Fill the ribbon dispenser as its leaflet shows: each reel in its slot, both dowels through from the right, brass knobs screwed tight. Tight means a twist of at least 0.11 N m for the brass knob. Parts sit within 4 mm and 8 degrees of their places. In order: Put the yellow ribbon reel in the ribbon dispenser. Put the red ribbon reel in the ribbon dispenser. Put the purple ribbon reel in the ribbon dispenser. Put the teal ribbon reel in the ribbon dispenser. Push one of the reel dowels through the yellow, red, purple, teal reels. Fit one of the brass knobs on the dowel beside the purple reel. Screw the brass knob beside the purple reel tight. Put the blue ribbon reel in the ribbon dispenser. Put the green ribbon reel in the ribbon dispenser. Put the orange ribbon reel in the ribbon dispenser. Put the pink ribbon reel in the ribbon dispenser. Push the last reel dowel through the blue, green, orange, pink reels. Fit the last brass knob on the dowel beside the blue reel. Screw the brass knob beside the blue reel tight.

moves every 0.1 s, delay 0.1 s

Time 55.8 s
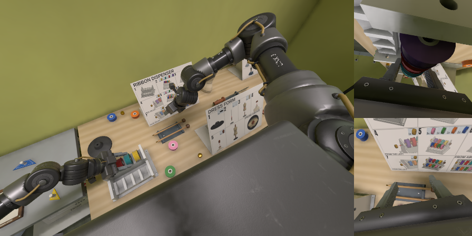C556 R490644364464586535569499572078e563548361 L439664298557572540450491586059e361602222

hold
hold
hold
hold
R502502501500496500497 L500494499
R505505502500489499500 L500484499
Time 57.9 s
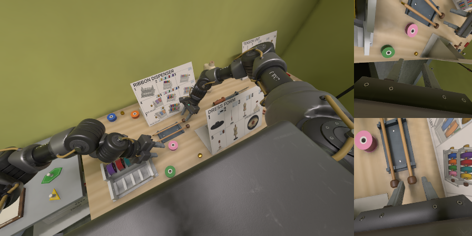C556 R511674370465591480450500586043e575567358 L483640301558578523563439548047e381594270

L539511504517530512507
L529509504513523509500
L515505502507512505500e520509507
L503501500e510518495
L506503499504505502500e515522494
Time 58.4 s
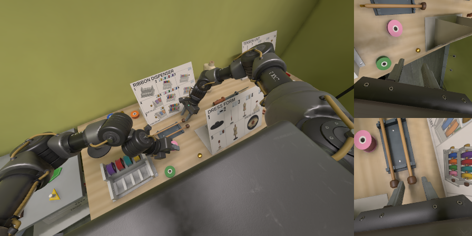C556 R511674370465591480450500587043e574567358 L496643303554582519583444507044e399597282

L519510502510515506500e528516503
L533518504515525510500
L539523506517528512500
L539525506518529512500
L536525505518529512500
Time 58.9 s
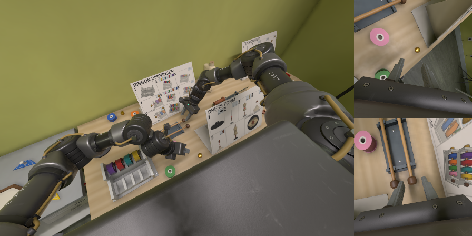C556 R511674370465591480450500587043e574567358 L510651305548585519585459467044e414602285

L535525505518529512500
L537526505518529512500
L536528506517527511500
L532534507514523509500
L524535506510515506500
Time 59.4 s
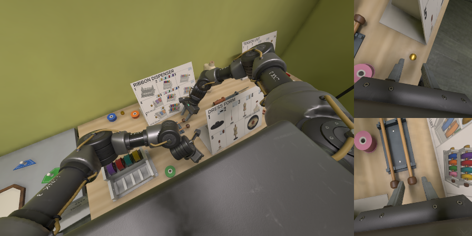C556 R511674370465591480450500587043e575567359 L529665308541588523561493421044e436601290

L513529504505507502500
L505519502502502500500
L500509501
hold
L500500500500500500500
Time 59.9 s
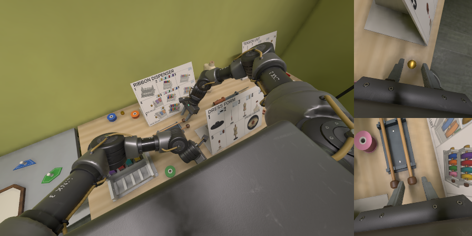C555 R511674370465592480450500587043e575567359 L534676310540588525553500415044e444604288

hold
R500501499 L500501500
R500507498 L500506501502500497500
R500514496499499500500 L501512501504500494500
R500518497 L500516501503500494500
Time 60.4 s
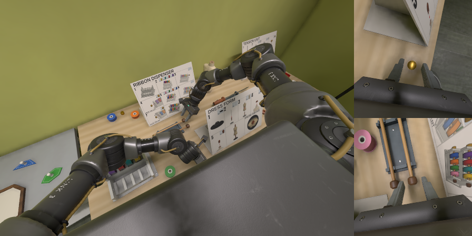C555 R511676369465591480450500586043e574568359 L534678310542587526553500415044e443604288

R499517499500500500469 L501515500501500497468
R499511500 L501511500
R500504499
hold
hold
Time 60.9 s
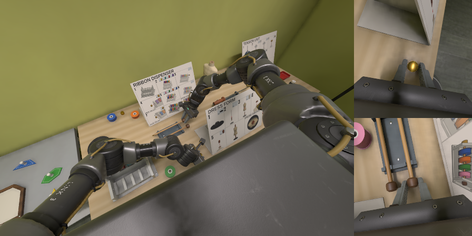C556 R511682369465591479449500586026e572573358 L534683310545585528553500415026e441608285

hold
R500499500 L499498500
R500491500 L499491499
R500482499 L498481499
R500473488497500499500 L491468496499498498500
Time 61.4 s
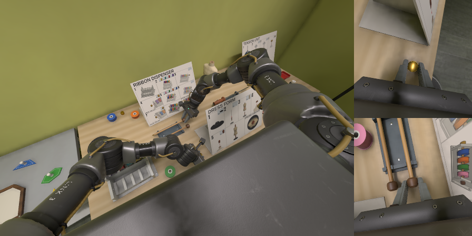C556 R511679369465591479450500586026e573572358 L534681310545585528553500415025e440608285

R500470474494500497500 L483461491497495496500
R499474458491500494500 L468467485493490491500
R499480447488500493500 L455478479490485486500
R498485444487500493500 L447485476488481484500
R497488450489500494500e494496502 L446486474487481483500
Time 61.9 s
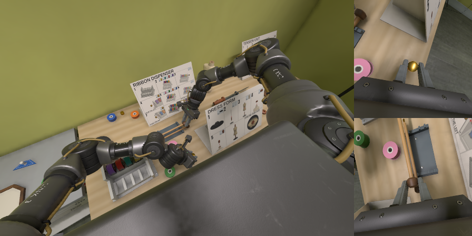C556 R511667348473590465451518585026e576563359 L517665302554580528567479429025e415609280

R493493464492500496500 L446486475487481483500
R491497478 L447487475487481483500
R492499489498499499500 L446487476487481483500
L446487476488481483500
L445486476488481483500
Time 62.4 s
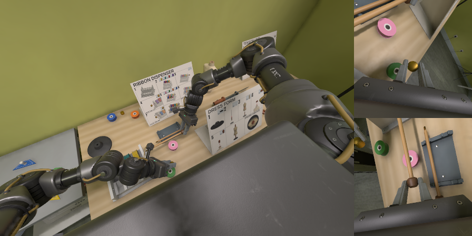C556 R508664337477588459451526583026e573563359 L492658291565570530575449458025e387612259

L445486475488481483500
L445486475487481482500
L445486477487480482500
L444487478487480483500e467465430
L443488479486480482500e473459434
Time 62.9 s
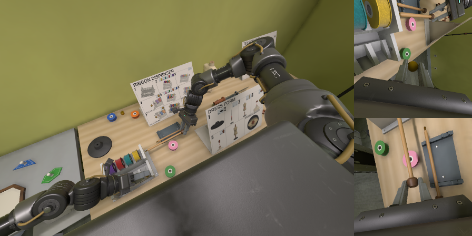C555 R508664337477588459451526583026e572563360 L464651279572557540563422497025e362604221

L442491482484479481500e480458440
L441494486483478481500e486460447
L443497489482478481500e491464458
L444499493480478481500
L446502496479478481500
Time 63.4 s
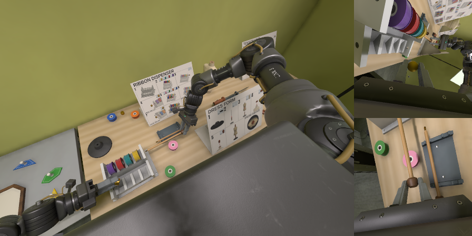C555 R508665337477588459451526583026e572563360 L431648271571546553523413544025e352581190

L449505500478478481500
L451507503478479481500
L453509505477479481500
L457510507478480482500
L461511508479482484500
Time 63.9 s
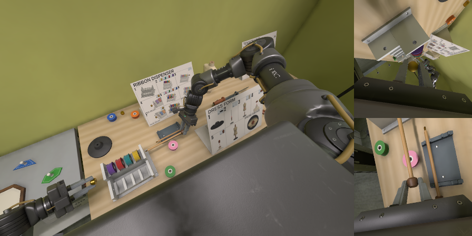C555 R508665337477588459451526583026e572563360 L406652272565546561474438574025e351574184

L470509507483486487500
L480506505488490491500
L490503502494495495500
L496501501
hold
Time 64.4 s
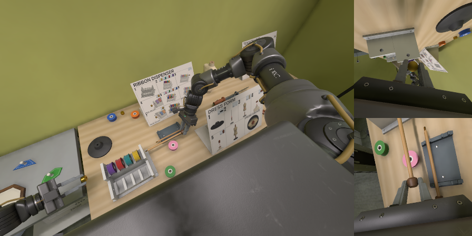C556 R508665337477588459451526583026e572563360 L397654274562548562454458578025e351575184

hold
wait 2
R498500499500501501500
R497500498
R496500497
R495499497
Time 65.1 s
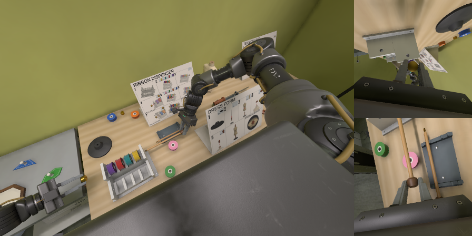C555 R507665337476588459452526584026e572564360 L397654274562548562455458578025e351575185

R494499497
R494500497
R495500497
R495500497
R495500497
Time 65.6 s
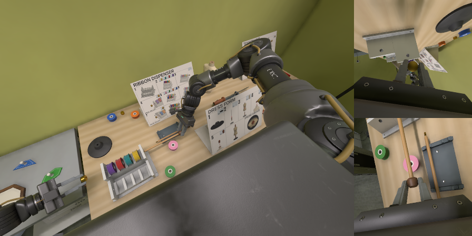C555 R505665335476588459452526584026e570564360 L397654274562548562455458578025e351575185

R496500497
hold
hold
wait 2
R494499496 L501502500495500497500
R487499492 L502504500489500494500
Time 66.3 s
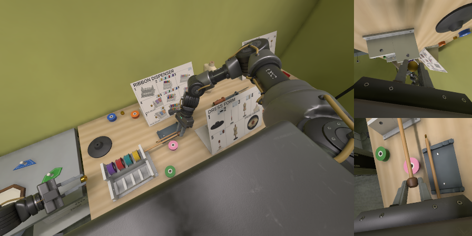C556 R503665335476588459452526584026e569565360 L397654274562548562455458578025e351575185

R481500489 L504507501481500490500
R478500488 L504509501476500486500
R475500486 L505510502473500484500
R473500485 L505509502472500484500e498511533
R472500484 L506508501472501484500
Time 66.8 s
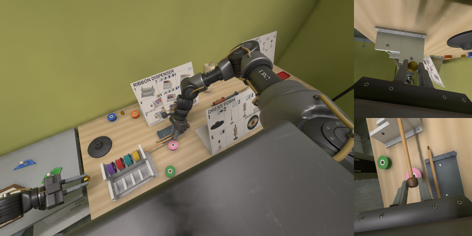C555 R494665329476588459452526584026e561567360 L399658274572552545449495586025e351579193

R472499484 L506508501472501484500
R472499484 L506509501471501484500
R472500485 L505508502471500484500
R472500484 L506507502472500484500
R472499484 L507506503476501486500
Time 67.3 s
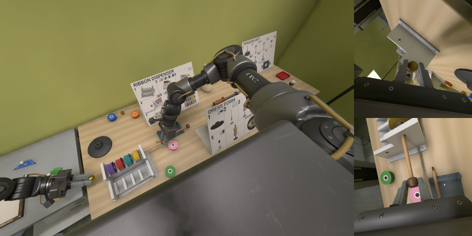C555 R479665321476588459452526584026e547570360 L401663275587545519457551574025e352586213

R473499484e471502495 L511504505483501490500
R475500485 L513502507491500495500
R478499487 L510501504
R482499489 L504500501
R485499491
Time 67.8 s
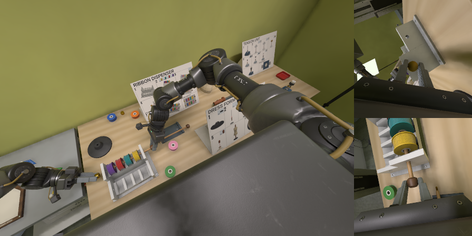C556 R466665313476588459452526584026e534572357 L406665277593535509467575558025e356592226

R486499492
R487499493500500500500
R489500494
hold
hold
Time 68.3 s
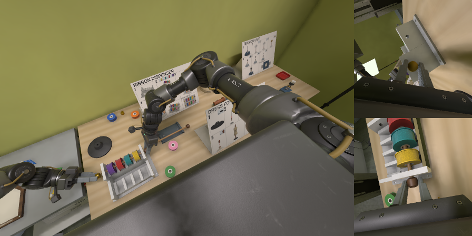C556 R459665309477588459452526584026e526573354 L406665277593535509466574558025e356592226

R499499499
hold
hold
L501499500
L503499501
L504499502500501500500
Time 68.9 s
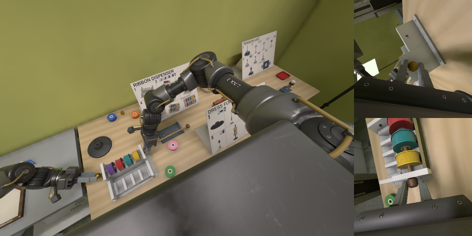C556 R459665309477588459452526584026e526573354 L406664277593535509466574558025e356592226

L504500503
L504500503
L505500502
L504499502
L504499501
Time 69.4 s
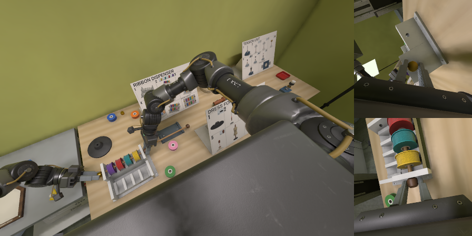C556 R459665309477588459452526584026e526573354 L408664279593535508467574558025e356592227

L503500501
L503500501
hold
hold
L503501501521500511500
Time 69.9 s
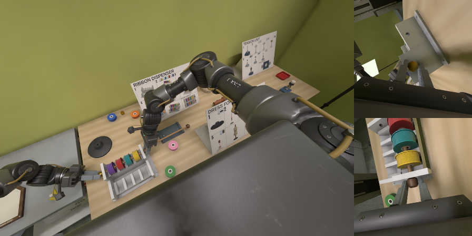C555 R459665309477588459452526584026e527573354 L409664279593536508467574558025e357593227

L502502502542500523500e486487440
L500501502553499530500
R499499498501501500500 L500500503554500530500
L500499504555500530500
L501499504555500530500
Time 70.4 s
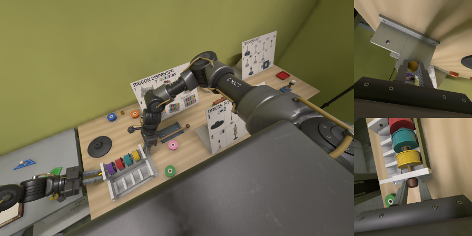C555 R459664309477589460452525584026e526572355 L409665281573553543450498587025e353587198

R498499500 L501498503555500531500
L501497502554500531500
L501497502554500530500e519530486
L501497502554499530500
L501497501555499531500
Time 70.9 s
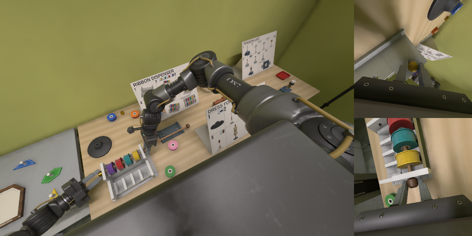C555 R459664309477589460452526584026e526572354 L408664282552528581473416547025e358594187

L502497500552499530514
L502499499534499520509
hold
hold
L501500500
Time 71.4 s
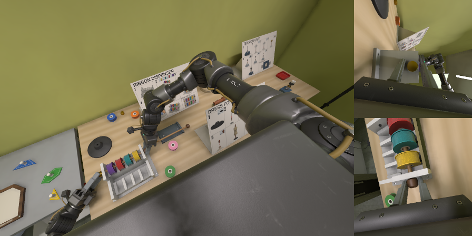C556 R458664309477589460452526584026e526572354 L408663282548489587510402483035e370612188

hold
L500500500497500498500
L498501500480500488500
L498502499460500477500
L499503498449501471500e466449498
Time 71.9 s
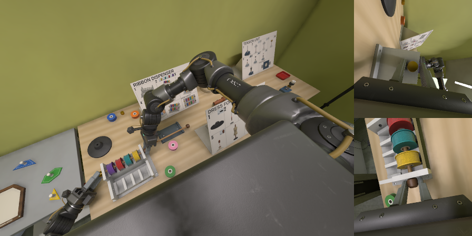C556 R458664309477589460452526584026e526572354 L408663282547500588499400501034e368609187

L500503498447501470500
L500502498446501470500
L501502497446501470500
L500501497446501470500
L500501497445501470500
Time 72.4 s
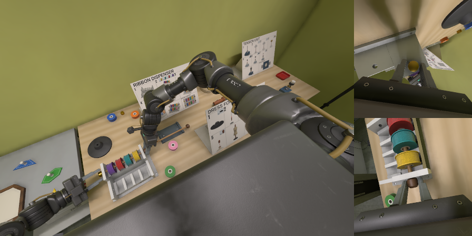C556 R458665309477589460452526584026e526573354 L409665281562546564455453576034e355589190

L500500497445501470500
L501499498445501470500e500508558
L501498498446501470500
L501497499450501471478
L501497501467500481500
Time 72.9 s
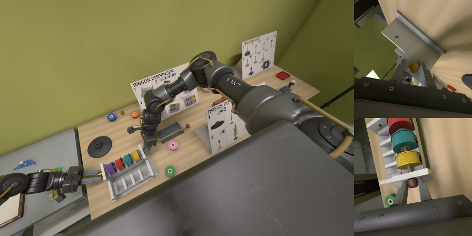C556 R459664309477589460452526584026e526572354 L409665279591540513462565566034e355592221

hold
hold
L501499500503500501500
R500499499 L501501501521501511500
L501502502541501523500e487486446
